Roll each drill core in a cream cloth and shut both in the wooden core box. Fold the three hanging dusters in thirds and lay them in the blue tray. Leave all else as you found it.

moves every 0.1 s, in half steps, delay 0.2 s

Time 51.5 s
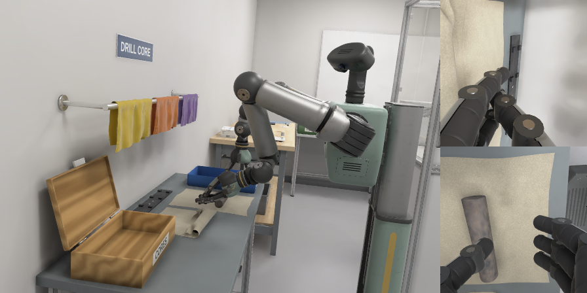C510 R527612657501600500597499477044t500468645i523530647m500530647r477530646e572511709 L488603580413544521457410510000t500481644i523488656m500470657r477488655e522506555

Lt500499498m500515500r500502500
Lt500505501
Lt500509504m500515499
Lt500509504m500512499
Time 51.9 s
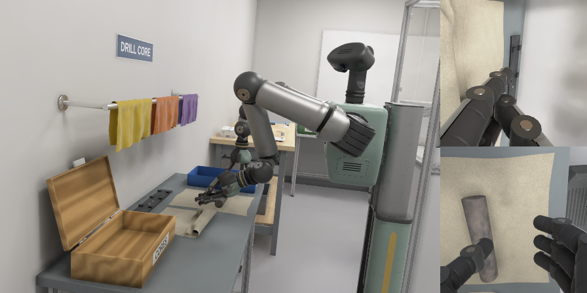C510 R527612657501600500597499477044t500468645i523530647m500530647r477530646e572511709 L488603580413544521457410510000t500482644i523491656m500469658r477491655e522506555

Lt500510503
Lt500510503
Lt500510503
Lt500510503
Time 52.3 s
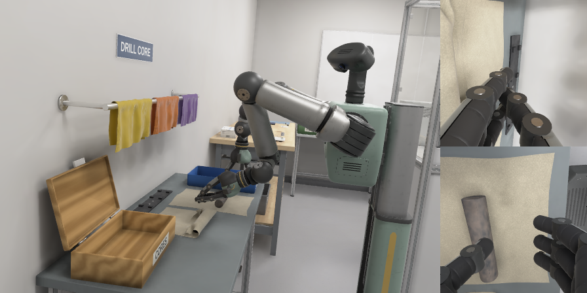C510 R527612657500600500597499477044t500468645i523530647m500530647r477530646e572511709 L488603580413544521457410510000t500493648i523491656m500479657r477491655e522506555

Lt500510502
Lt500510502
Lt500510502
Lt500510501
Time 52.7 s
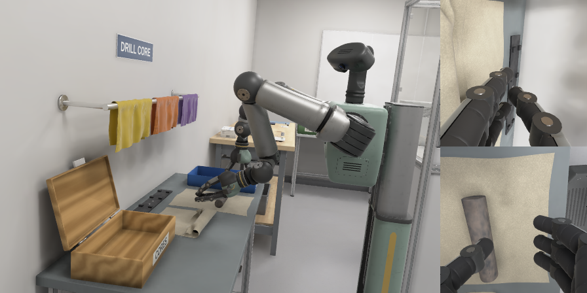C510 R527612657500600500597499477044t500468645i523530647m500530647r477530646e572511709 L488603580413544521457410510004t500504652i523491656m500482657r477491655e522506555

Lt500510501
Lt500510500
Lt500510500
L504500498t500510500
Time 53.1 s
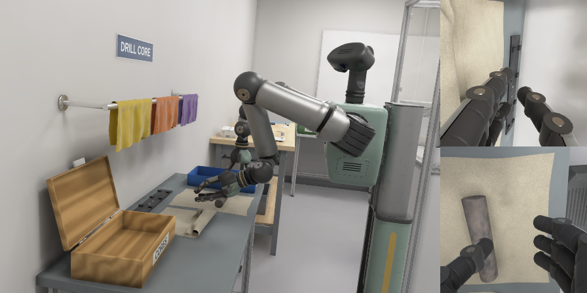C510 R527612657500600500597499477044t500468645i523530647m500530647r477530646e572511709 L488603580413544521457410510014t500515653i523491656m500482657r477491655e522506555

L504500496t500510500
Lt500510499
Lt500510499
Lt500510499
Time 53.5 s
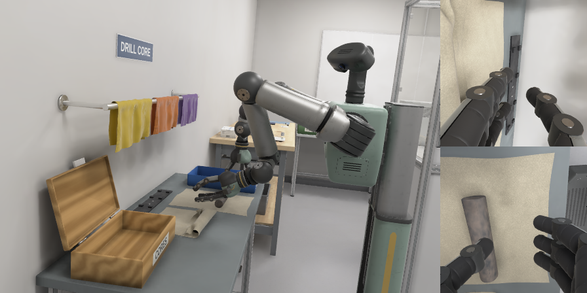C510 R527612657500600500597499477044t500468645i523530647m500530647r477530646e572511709 L488603580413544521457410510025t500525653i523491656m500482657r477491655e521506555

Lt500510499
L506506500t500510498
L506518502500500498500t500509498
L506526506t500509498
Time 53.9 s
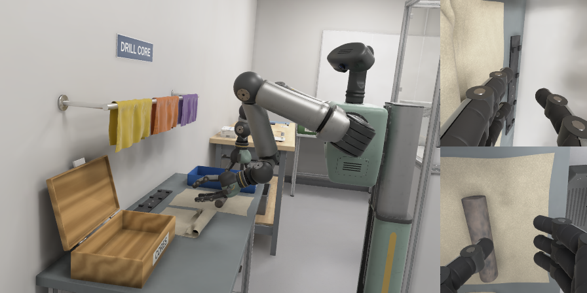C510 R527612657500600500597499477044t500468645i523530647m500530647r477530646e572511709 L488603580413544521457410510036t500536652i523491656m500482657r477491655e521506555

L506532506500500498500t500509497e490534501
L508534506t500509497e488538501
L508534506500500498500t500509497e490536501
L508534506498500498500t500505498e492532502
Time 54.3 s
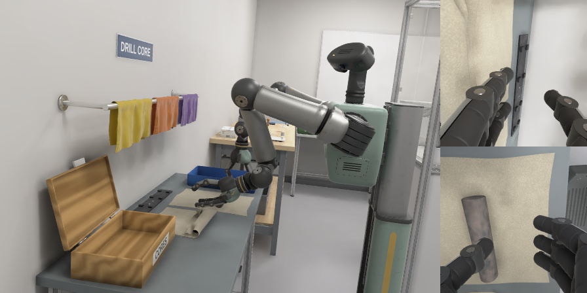C510 R527612657500600500597499477044t500468645i523530647m500530647r477530646e572511709 L488610581413546521456411510045t500546649i523491656m500482657r477491655e520511556

L508532506498500498500t500501498
L508524504
Lt500497499
L506502498t500496499
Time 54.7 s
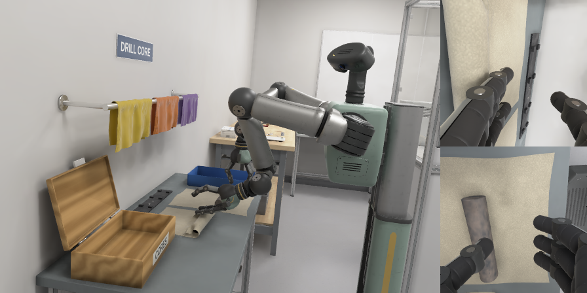C510 R527612657500600500597499477044t500468645i523530647m500530647r477530646e572511709 L489617583414547520454412511051t500551647i523491656m500482657r477491655e518518557

Lt500495499
Lt500495499
Lt500495499
Lt500496499
Lt500496499
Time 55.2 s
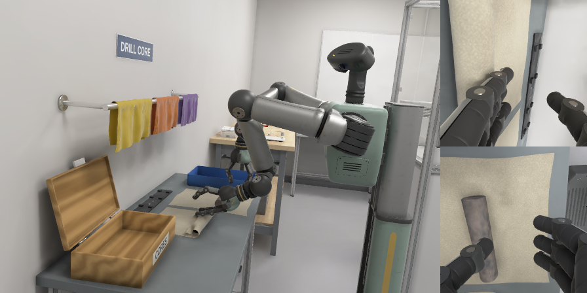C510 R527612657500600500597499477044t500468645i523530647m500530647r477530646e572511709 L489618583414547520454412511043t500546645i523491656m500485657r477491655e518520558

Lt500496499
Lt500496499
Lt500496499
Lt500496498
hold
Lt500497498
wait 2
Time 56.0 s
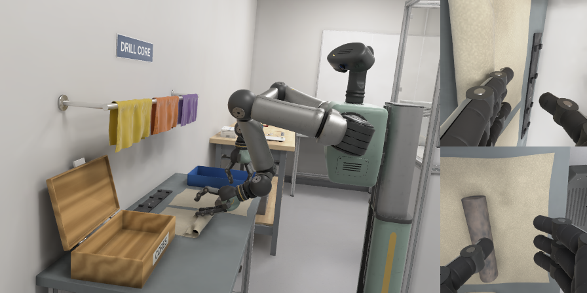C510 R527612657500600500597499477044t500468645i523530647m500530647r477530646e572511709 L489618583414547520454412511034t500536642i523491656m500485657r477491655e518520558

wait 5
Lt500500501
hold
hold
L498498498500498496500
L494498504498498492500e497456452
L498496506500500492500
hold
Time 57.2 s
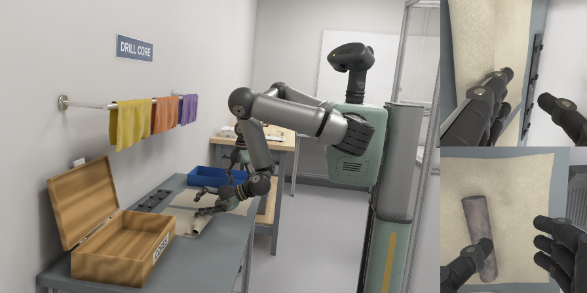C510 R527612657500600500597499477044t500468645i523530647m500530647r477530646e572511709 L488618583415549519452413511033t500536642i523491656m500484657r477491655e518518556

hold
hold
hold
L504500498
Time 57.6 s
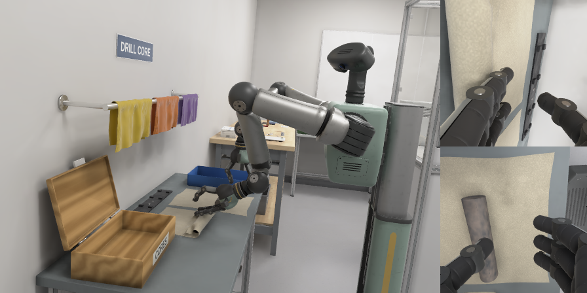C510 R527612657500600500597499477044t500468645i523530647m500530647r477530646e572511709 L488618584416551520450414511034t500536642i523491656m500483657r477491655e518514551

L504502498
L504504498
hold
L504502498
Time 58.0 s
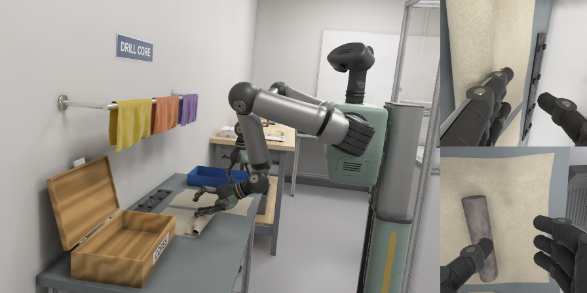C510 R527612657500600500597499477044t500468645i523530647m500530647r477530646e572511709 L488618584416551520450414511033t500536642i523491656m500484657r477491655e518514551

hold
L502502500
hold
L504502498
hold
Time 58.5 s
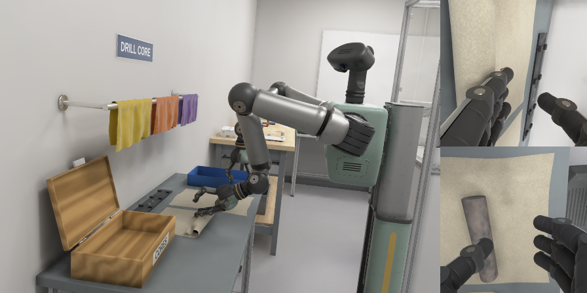C510 R527612657500600500597499477044t500468645i523530647m500530647r477530646e572511709 L488619584416551520450414511031t500536642i523491656m500487656r477491655e518515551

L504500498
hold
L502500500
L496502500498500502500
L490502501
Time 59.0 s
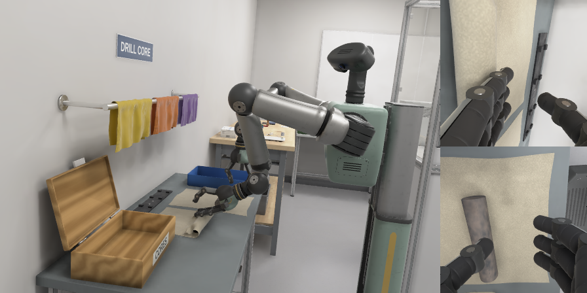C510 R527612657500600500597499477044t500468645i523530647m500530647r477530646e572511709 L488619584416551520450414511030t500536642i523491656m500488656r477491655e518515551

L488502503500500502500
L486502503
L486502503502500502500
L486500503
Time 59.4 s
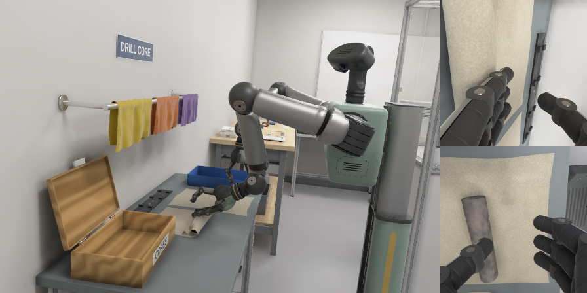C510 R527612657500600500597499477044t500468645i523530647m500530647r477530646e572511709 L485619585416550519451414512029t500536642i523491656m500488656r477491655e518514551

L488500503500500502500
L488500503500500502500
L486502503502500502500
L486500503502500502500
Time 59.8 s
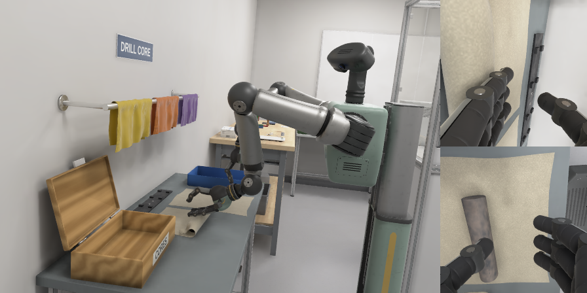C510 R527612657500600500597499477044t500468645i523530647m500530647r477530646e572511709 L481619585415549519452413512030t500536642i523491656m500488656r477491655e517514548

L486500503502500502500
L486500505
L486500505500500504500
L488500503
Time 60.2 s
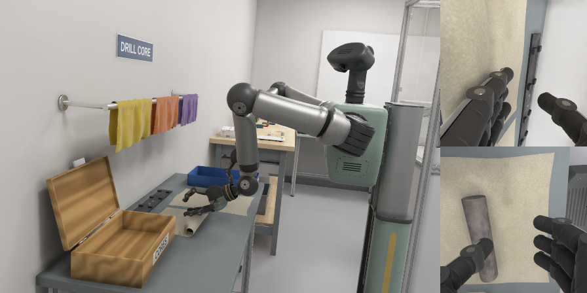C510 R527612657500600500597499477044t500468645i523530647m500530647r477530646e572511709 L477620586414548520453412511032t500536642i523491656m500486656r477491655e516515543

L488502503
L486500503502500502500
L486500503
L486500503502500502500
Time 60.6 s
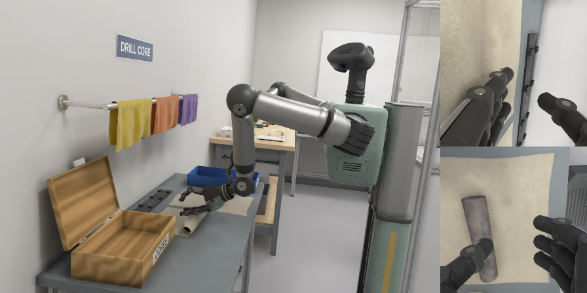C510 R527612657500600500597499477044t500468645i523530647m500530647r477530646e572511709 L474620587414547519455412511032t500536642i523491656m500485657r477491655e516516541

L486500503502502504500
L486500503
L492500502500500502500
hold
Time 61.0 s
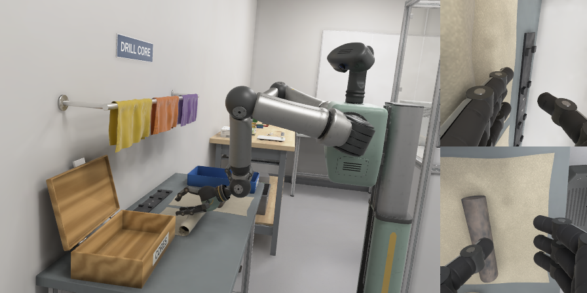C510 R527612657500600500597499477044t500468645i523530647m500530647r477530646e572511709 L470620588413545520456411510033t500536642i523491656m500485657r477491655e515517536

L502498500
hold
hold
L496500502
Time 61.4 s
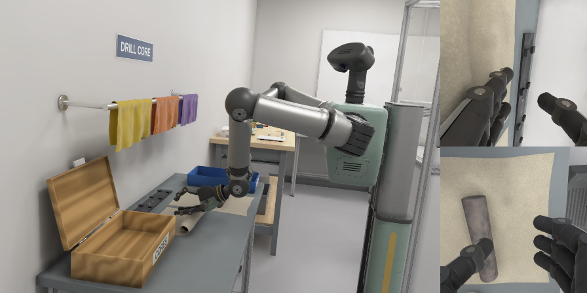C510 R527612657500600500597499477044t500468645i523530647m500530647r477530646e572511709 L469620588413545520457411511033t500536642i523491656m500484657r477491655e515518535

L488502503502500502500
L484502503
L486500503502500502500
L486500503502500504500
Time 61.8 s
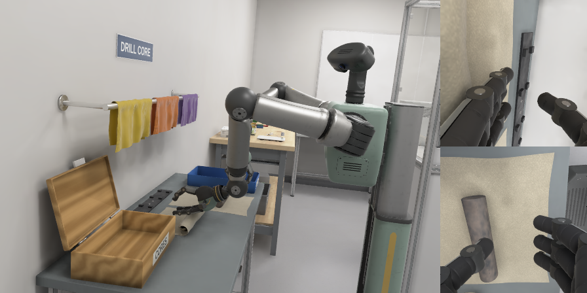C510 R527612657500600500597499477044t500468645i523530647m500530647r477530646e572511709 L467620589412544520457410510033t500536642i523491656m500485657r477491655e515518535

L486500503
L486500503
L484500503502502504500
L484500503
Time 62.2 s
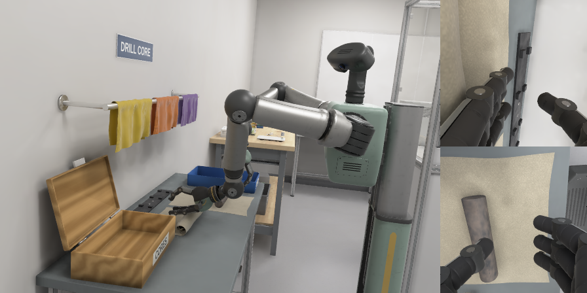C510 R527612657501600500597499477044t500468645i523530647m500530647r477530646e572511709 L464621590412543520459409510034t500536642i523491656m500484657r477491655e515520533

L486500501
L486500503500500502500
L486502505500500504500
L486502505
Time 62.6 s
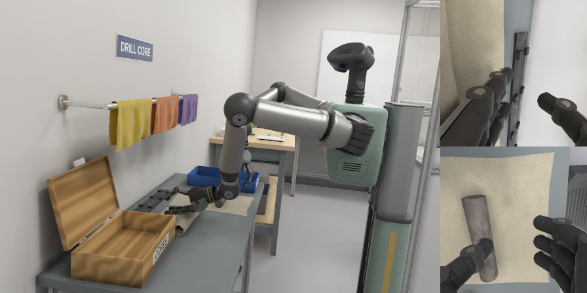C510 R527612657501600500597499477044t500468645i523530647m500530647r477530646e572511709 L460621590411541521460409509034t500536642i523491656m500483657r477491655e514522530

L484500503502500502500
L484502501502500502500
L484502501502500504500
L486502503
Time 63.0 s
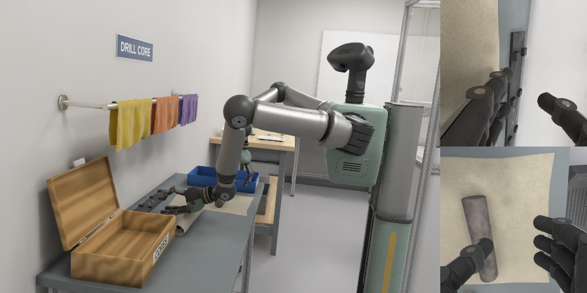C510 R527612657500600500597499477044t500468645i523530647m500530647r477530646e572511709 L456622591410539521462408509034t500536642i523491656m500483657r477491655e514524531

L486502503
hold
L500498500
hold
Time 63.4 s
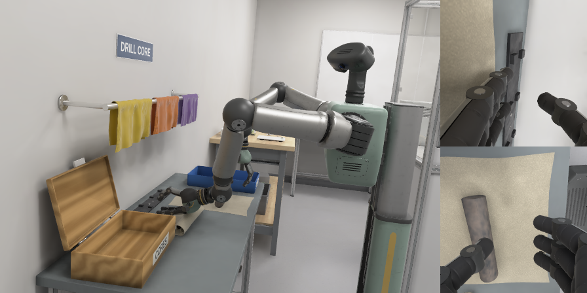C510 R527612657501600500597499477044t500468645i523530647m500530647r477530646e572511709 L453623592410538521463407508034t500536642i523491656m500483657r477491655e514526530

hold
L508484498
L516470495e502496468
L526468494e503504452
L535474490500500498500e505510446
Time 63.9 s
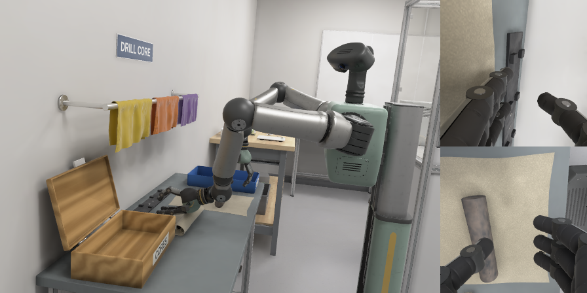C510 R527612657501600500597499477044t500468645i523530647m500530647r477530646e572511709 L453622592410538521463407508034t500536642i523491656m500483657r477491655e514525530

L543480491e505514454
L547484489498500498500
L549486489498500496500
L551488489
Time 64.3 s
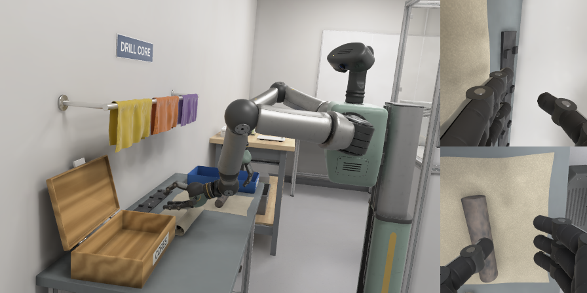C510 R527612657501600500597499477044t500468645i523530647m500530647r477530646e572511709 L460616590410539521462408508034t500536642i523491656m500483657r477491655e515527518

L549490489500500498500
L549490489500500496500
L547492489
L543496489498500498500
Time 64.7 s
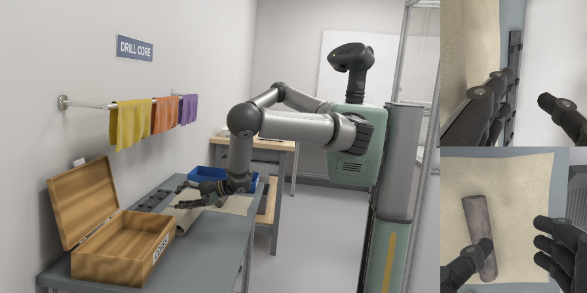C510 R527612657500600500597499477044t500468645i523530647m500530647r477530646e572511709 L471614588411541521460409509034t500536642i523491656m500483657r477491655e516529511

L524498493
hold
L502498500500500500500
L502498500
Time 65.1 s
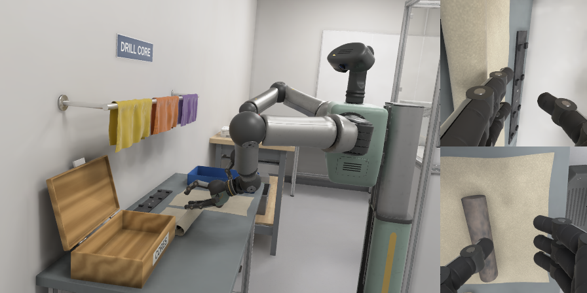C510 R527612657500600500597499477044t500468645i523530647m500530647r477530646e572511709 L479613586412543521458410510034t500536642i523491656m500483657r477491655e518533505

hold
hold
L504506502502500504500
L504512502503500508500
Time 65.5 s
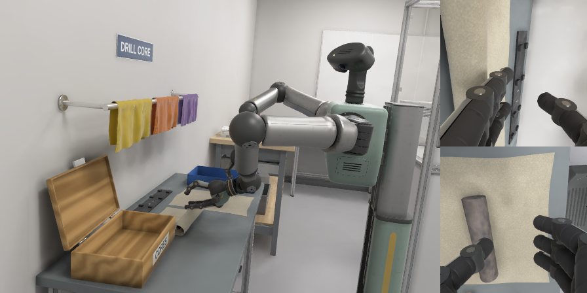C510 R527612657501600500597499477044t500468645i523530647m500530647r477530646e572511709 L479613586412543521458410510034t500536642i523491656m500483657r477491655e518534505

L504512500503500512500
L502512498501498512500
L502514496501498512500
L502514496503500510500
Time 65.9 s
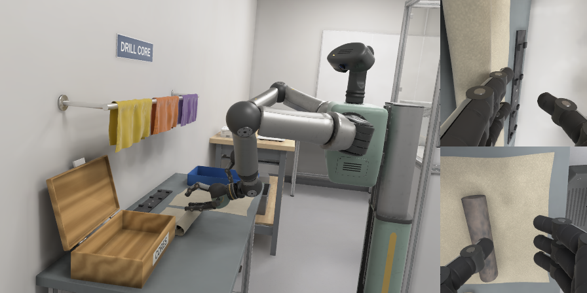C510 R527612657501600500597499477044t500468645i523530647m500530647r477530646e572511709 L479615586410538522463408508034t500536642i523491656m500483657r477491655e515526517

L502504500502500506500
hold
L502500496
hold
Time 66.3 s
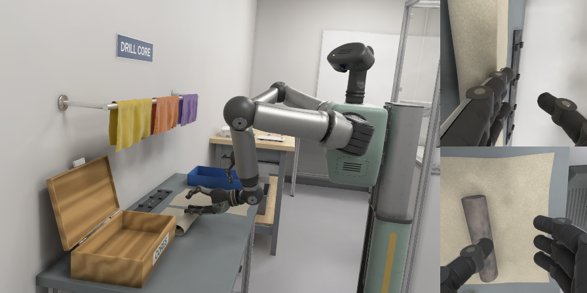C510 R527612657501600500597499477044t500468645i523530647m500530647r477530646e572511709 L479617586408531522470405507033t500536642i523491656m500485657r477491655e514525528

hold
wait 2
L502500500
L502502500
L502502500
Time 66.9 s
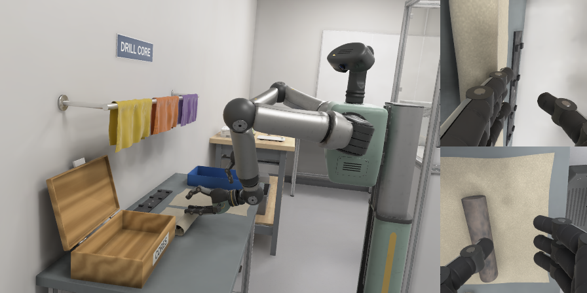C510 R527612657500600500597499477044t500468645i523530647m500530647r477530646e572511709 L479618586407531521469405507033t500536642i523491656m500485657r477491655e514526527

L502502500
L502504498
hold
hold
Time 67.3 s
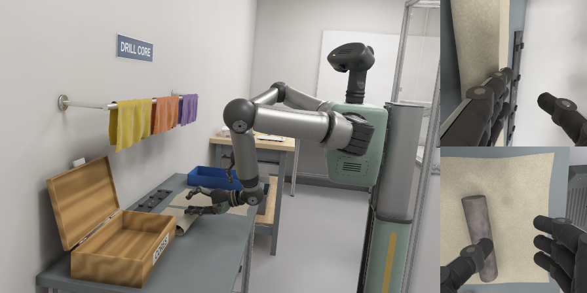C510 R527612657500600500597499477044t500468645i523530647m500530647r477530646e572511709 L479618586407531521470405507031t500536642i523491656m500487656r477491655e514526527

L502502500
hold
L502504498
hold
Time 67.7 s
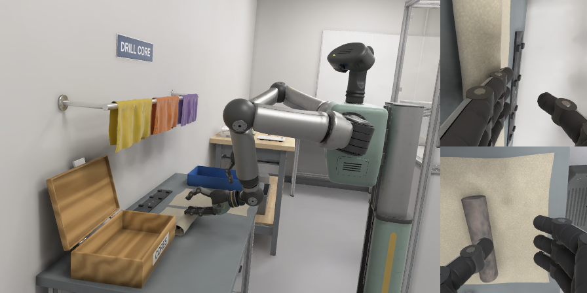C510 R527612657500600500597499477044t500468645i523530647m500530647r477530646e572511709 L479619586407531521470405507029t500536642i523491656m500489656r477491655e514526528

hold
hold
hold
hold
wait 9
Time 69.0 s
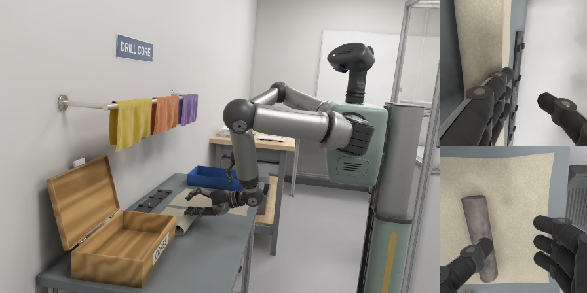C510 R527612657500600500597499477044t500468645i523530647m500530647r477530646e572511709 L479619586407531521470405507028t500536643i523491656m500490656r477491655e514526528

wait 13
L502502500
L502504500
hold
L502504498
hold
L502504500
L502504498500500500500
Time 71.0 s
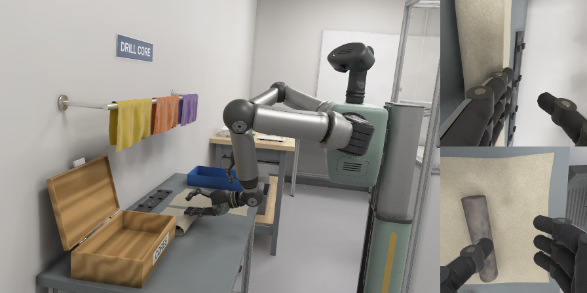C510 R527612657500600500597499477044t500468645i523530647m500530647r477530646e572511709 L479619586407531521470405507026t500536643i523491655m500491655r477491655e514527529

Lt500501500
hold
hold
hold
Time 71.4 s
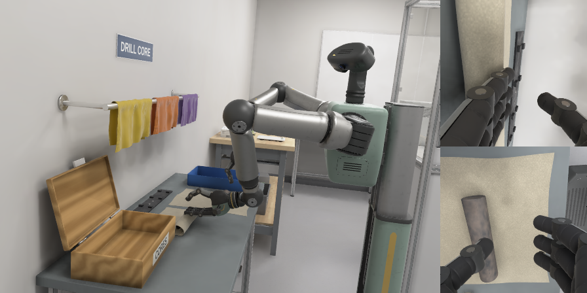C510 R527612657500600500597499477044t500468645i523530647m500530647r477530646e572511709 L479619586407531521470405507026t500536643i523492655m500492655r477492655e514527529

Le500514504
hold
Le500520504
Le498526504
Le498526506
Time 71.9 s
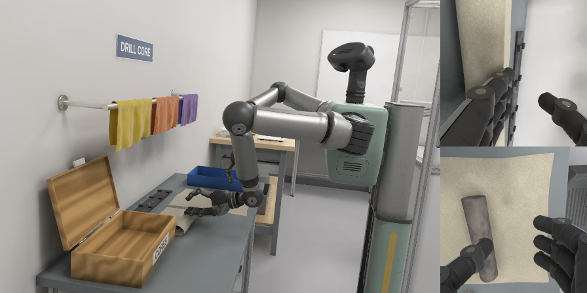C510 R527612657500600500597499477044t500468645i523530647m500530647r477530646e572511709 L479619586407531522470405507027t500536643i523492655m500492655r477492655e514528529

Le500524508
Le500526508
Le499528510
Le499528512
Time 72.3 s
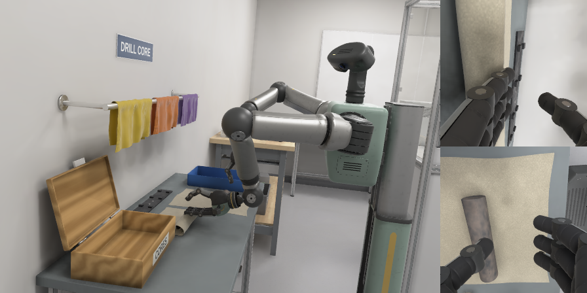C510 R527612657500600500597499477044t500468645i523530647m500530647r477530646e572511709 L479619586407531522470405507027t500536643i523492655m500492655r477492655e513533530

Le499530512
Le501530510
hold
hold
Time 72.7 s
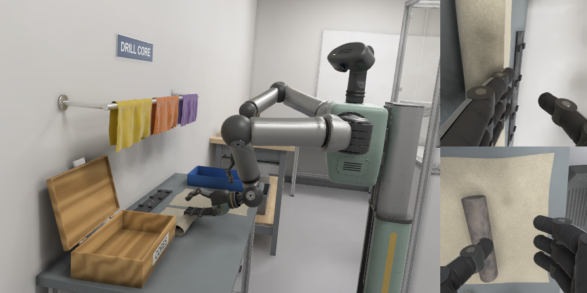C510 R527612657500600500597499477044t500468645i523530647m500530647r477530646e572511709 L479619586407531522470405507026t500536643i523492655m500492655r477492655e513539531

hold
L502502500
L496504502500500496500
L490504503498500494500
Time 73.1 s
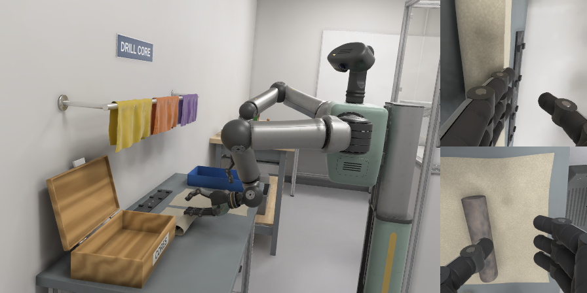C510 R527612657500600500597499477044t500468645i523530647m500530647r477530646e572511709 L479619586407531522470405507026t500536643i523492655m500492655r477492655e513542530

L488502503
L488504501498498494500
L488504501498498492500t500501500
L488504501498500492500
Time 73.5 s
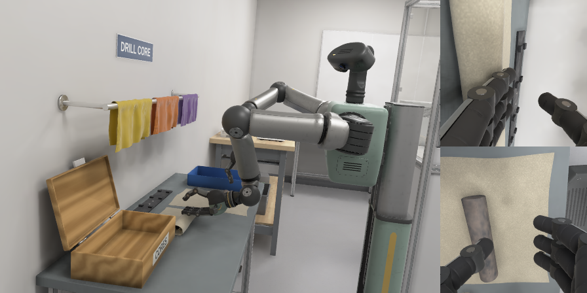C510 R527612657500600500597499477044t500468645i523530647m500530647r477530646e572511709 L476620587408533522468405508025t500536643i523493655m500493655r477493655e514531543

L488506501498500494500t500502501
L486506503498500494500
L486506503498502492500
L486506503r500496501
